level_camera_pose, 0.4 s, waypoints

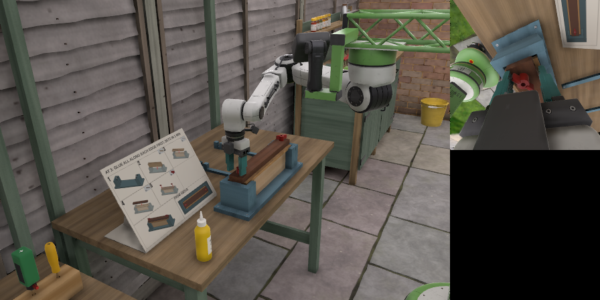R 15 639 1307, 0 100 0, -72 0 70, 50. Base. Camera 800, -2 39 92, 100 4 0
R504660577500600500428500570050 B500500500

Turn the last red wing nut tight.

R494660576500600500413500550050
